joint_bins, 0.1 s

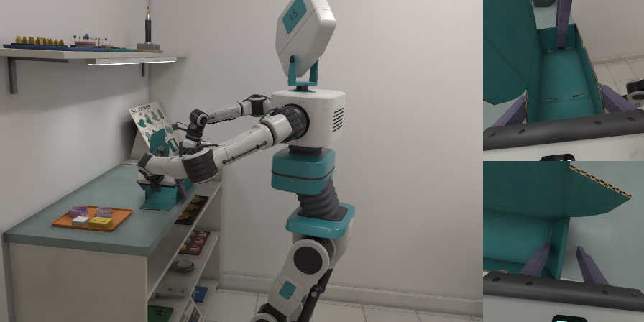R joints 87 16 -96 78 -102 71 48, 571 -29 31, 24 10 -96, 29 -96 -3, 62. L joints 56 58 -72 90 -60 47 -67, 523 163 20, 22 -76 -61, -96 -27 0, 123. Torso joints 363. Base. Camera -356 1538 547, 38 -90 -24, -92 -40 4

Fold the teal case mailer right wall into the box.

128 127 128 128 128 129 128 123 128 128 128 128 128 128 128 244 128 128 128 128
